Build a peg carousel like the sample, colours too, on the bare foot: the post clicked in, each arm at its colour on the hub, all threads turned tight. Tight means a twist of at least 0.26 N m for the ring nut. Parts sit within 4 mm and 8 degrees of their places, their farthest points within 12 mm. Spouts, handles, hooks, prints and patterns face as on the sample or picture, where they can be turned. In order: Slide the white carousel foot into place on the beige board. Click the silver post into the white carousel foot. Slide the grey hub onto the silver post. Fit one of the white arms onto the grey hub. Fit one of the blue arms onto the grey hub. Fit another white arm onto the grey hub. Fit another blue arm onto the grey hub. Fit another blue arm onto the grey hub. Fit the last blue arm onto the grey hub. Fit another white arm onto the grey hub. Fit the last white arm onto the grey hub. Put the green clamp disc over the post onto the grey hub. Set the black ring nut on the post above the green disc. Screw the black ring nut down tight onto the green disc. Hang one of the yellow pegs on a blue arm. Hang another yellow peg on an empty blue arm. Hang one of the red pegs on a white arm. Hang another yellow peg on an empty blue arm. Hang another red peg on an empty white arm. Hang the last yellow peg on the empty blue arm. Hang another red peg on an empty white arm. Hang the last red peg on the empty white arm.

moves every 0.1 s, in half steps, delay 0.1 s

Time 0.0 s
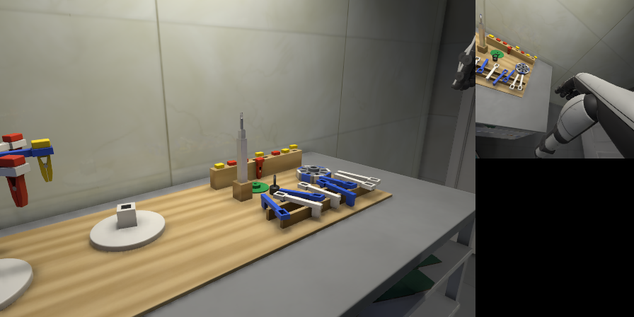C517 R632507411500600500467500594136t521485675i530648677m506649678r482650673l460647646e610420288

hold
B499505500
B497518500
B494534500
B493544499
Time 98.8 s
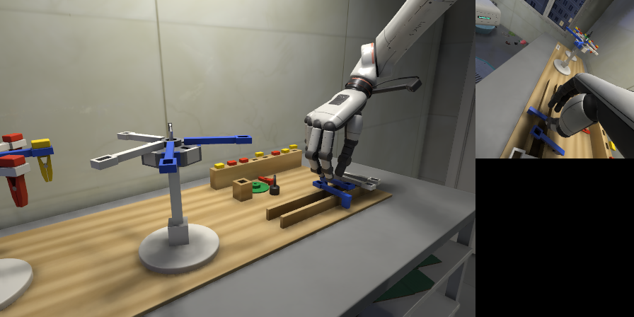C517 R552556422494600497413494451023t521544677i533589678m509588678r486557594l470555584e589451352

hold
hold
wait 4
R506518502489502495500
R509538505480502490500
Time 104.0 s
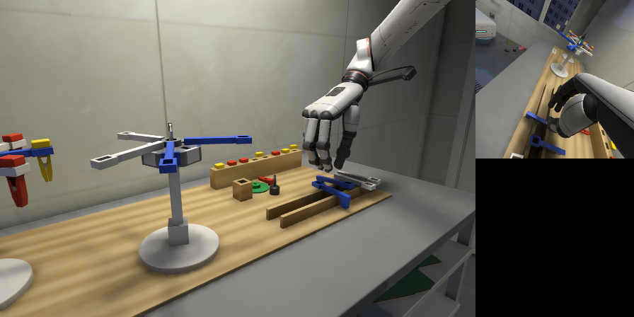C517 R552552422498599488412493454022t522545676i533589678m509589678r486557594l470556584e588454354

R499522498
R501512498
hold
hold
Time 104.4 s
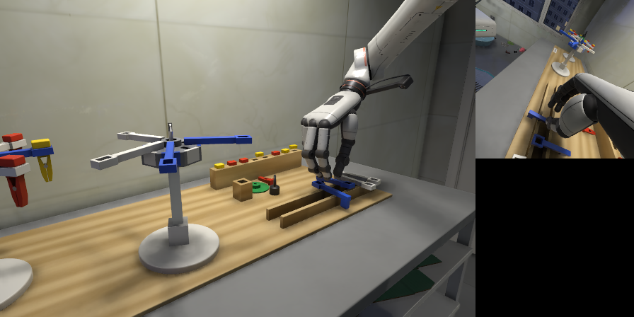C517 R552556422498599487412492454022t522545676i533589678m509589678r486557594l470556584e588455355

hold
hold
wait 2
R504520499501500498500
R508542500501498498500
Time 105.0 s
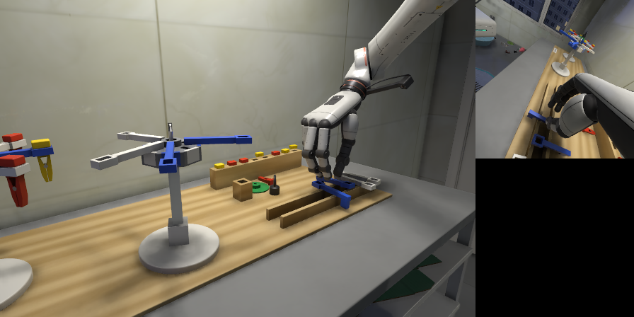C517 R552559422499599488412493454022t522545676i533589678m509589678r486557594l470556584e588456356

R506546500497498497500
R502532501495498496500
R500516500497500497500
R499506502
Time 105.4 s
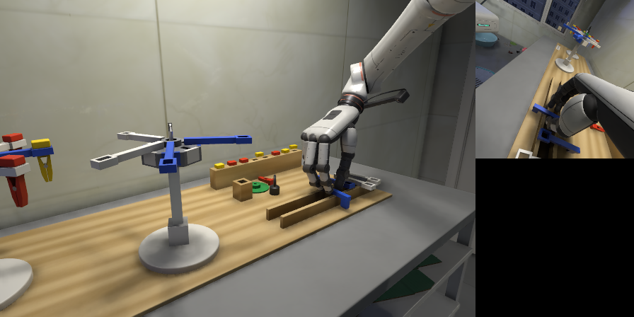C517 R553566422501599485412494453022t522545676i533589678m509589678r486557594l470556584e587461359

R499500504
R497500503502500501500
R501502498514500508500
R505506491525502514500
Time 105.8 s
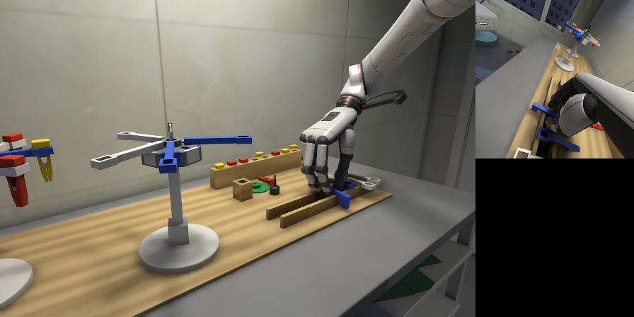C517 R552566423499599488412493453022t522545676i533589678m509588677r486557594l470556584e587460358

R504504493520502510500m500501501
hold
hold
Rt500504500i500496500m500496500
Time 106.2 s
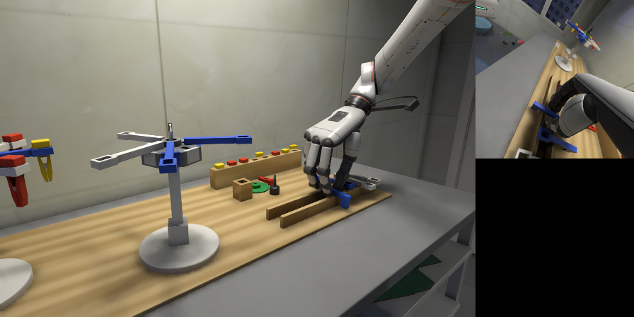C517 R552566422494600496412493453022t522545676i534588678m509588678r486557594l470556584e589455355

Rt500509500
Rt500505500i500496500m500495500
Rt500503501i500495500m500494500
Rt500502501i500495500
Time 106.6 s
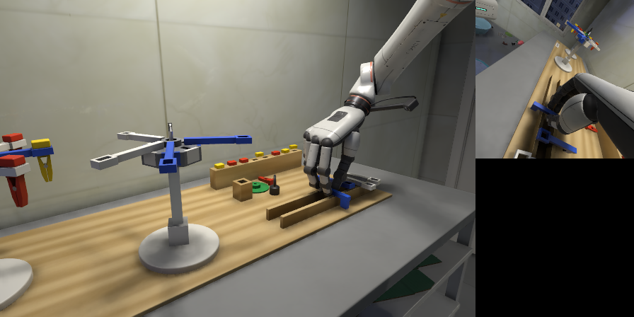C517 R552566422494600496412493453012t522551676i534585678m510584679r486557594l470556584e589455355

Ri500494499m499495499
R506506500t500507497i499494498m499495497r500500499l500500499
Rt501513495i498491497m499491496r500500496l500500496
Rt501514495i498491497m499490496l501501496
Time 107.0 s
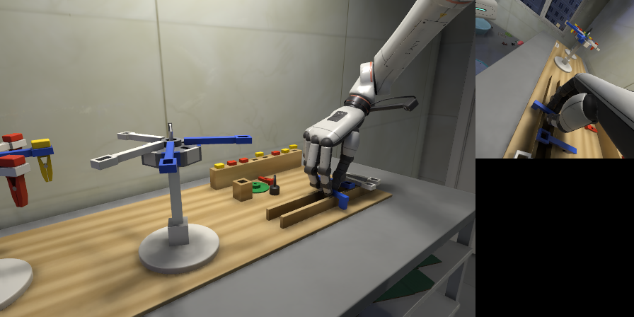C517 R552566422494600496412492453007t522554676i534584679m509582678r486557592l470556583e589455355

Rt501516494i498489496m499491496r500500496l501501496
Rt501517494i498488496m499491496r500500496l501501497
Rt501518494i497487496m499490496r500501496l501501497
Rr500501496l500501497
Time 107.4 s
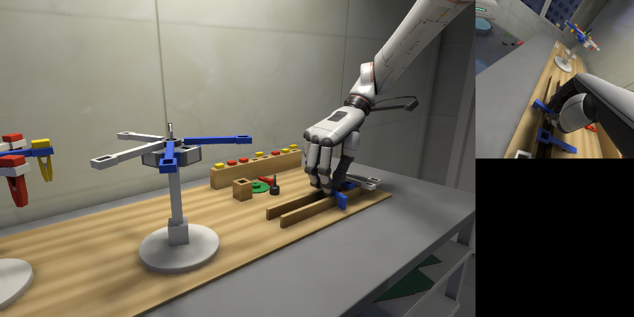C517 R552566422494600496412492454006t522555676i534584679m509581678r486557586l470557577e589455355

R506494502r500501496l500501497
R506472502t501517494i498488496r500501496l500501497
R499442498t501514495i499491497m500492496r500501496l500501497
R491420495t500510497i499494498m500495498l500501497
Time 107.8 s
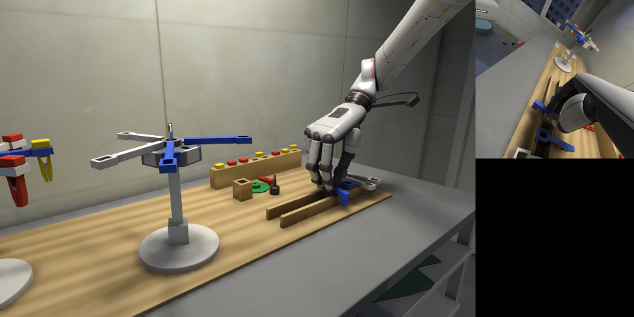C517 R553560423494600497412493453006t522554676i534582678m508580678r486558582l469559574e589452353

R474416490501502498500r499502498
R451424483500506500500t500512496i499493497m500494497
R426432476500508500500r499502499
R407442468498510499500t500509497i499496499m500496498r500502499
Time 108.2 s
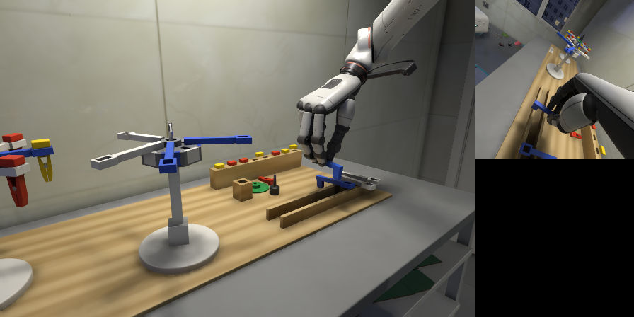C517 R542544419495600498410494457006t521553676i534581678m509581678r486560580l469559572e586444345

R396448464500510500500t501512496i499495498m500494497
R394450464499510502500t501515495i499493498m499493497
R392450463499512502500t501516494i499492497m499492496
R394452464501512502500t501517494i498492497m499491496
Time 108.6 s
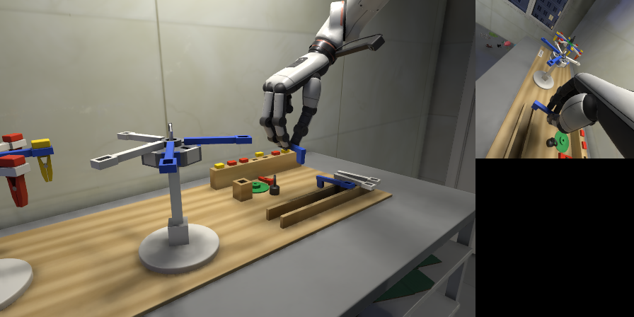C517 R519533412495600497407494464006t521554676i534582678m509581678r486561579l469559572e578438336

R394450464501510502500
R392448463501512504500t501518494i498491497
R393450466501512504500t502519493
R396450464501510502500m500490496
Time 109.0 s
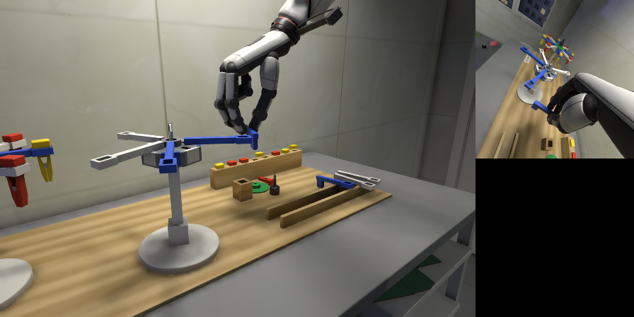C517 R495522404494600498404494472006t521554676i533581678m509581678r486561579l469559572e572435329

R396452464501510502500
R395450466501512502500
R403454469501512504500
R420462474501508504500
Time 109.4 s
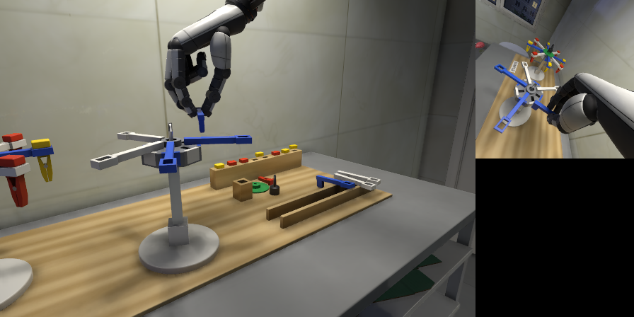C517 R473512397494600498402494480006t521554676i533582678m509581678r486561579l469559572e566435325

R445478481501506502500
R472500489t501518494
R491516495
R500524500
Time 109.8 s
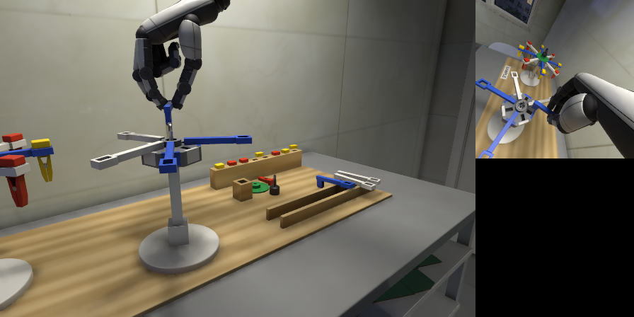C517 R464511394494600499402494483006t521554676i533581678m509580678r486561579l469559572e562436325

R502518501t500512496i499494498m499494497
Rt500511496i499495498
hold
Rt501512496
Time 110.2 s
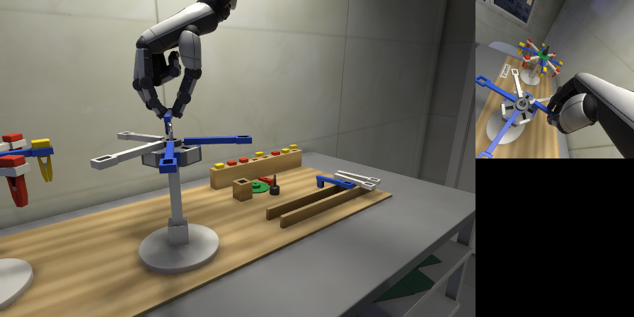C517 R464514394493600499402493483006t521553676i533581677m509580678r486561579l469559572e562436325

hold
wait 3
R504498499
Rt501513496i499494498m500493497
hold
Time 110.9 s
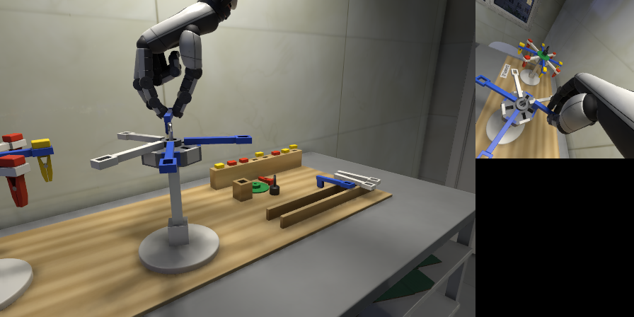C517 R464514394493600499402493483006t521553676i533581677m509580678r486561579l469559572e562436325

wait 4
R503502497500498500500
R506508495500494500500
R506514495498494499500
R505514497498496499500
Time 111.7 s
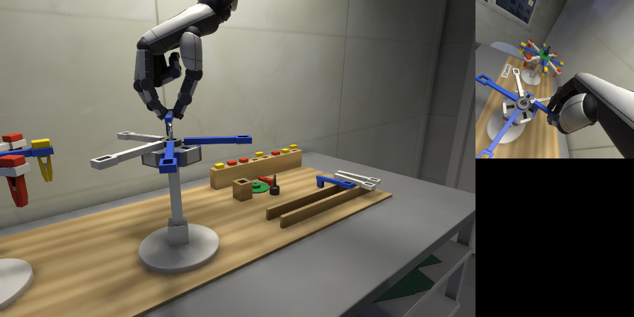C517 R465516394493600499402493480006t521553676i533581677m509580678r486561579l469559572e562437326

R504514499
R502512499
R502506499
hold
